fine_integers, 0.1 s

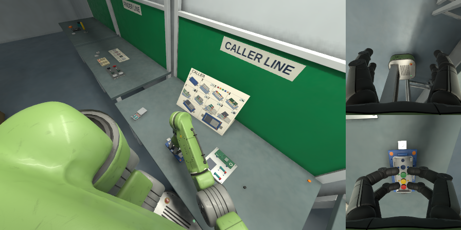R 369 160 67, -2 -5 -100, -94 35 0, 14, tips 18 -15 131, 18 15 130, -18 15 130, -18 -15 131. L 61 597 95, 0 0 -100, 99 -11 0, 126, tips 18 74 147, 18 -74 147, -18 -74 147, -18 74 147. Base. Camera 96 43 742, 53 32 -78, 52 -85 0
36935,16044,6651,17693,-25439,506,1379,1842,-1484,13059,1842,1495,13005,-1842,1478,13033,-1842,-1497,13064,6141,59705,9545,23349,21004,-49,12610,1842,7400,14657,1842,-7407,14654,-1842,-7407,14654,-1842,7408,14654,0,0,0

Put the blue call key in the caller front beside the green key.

36818,15704,6662,17881,-25356,450,1677,1842,-1780,13059,1842,1801,13002,-1842,1772,13037,-1842,-1810,13071,6141,59704,9545,23349,21004,-22,12610,1842,7401,14657,1842,-7409,14653,-1842,-7409,14653,-1842,7409,14653,5,-8,-2
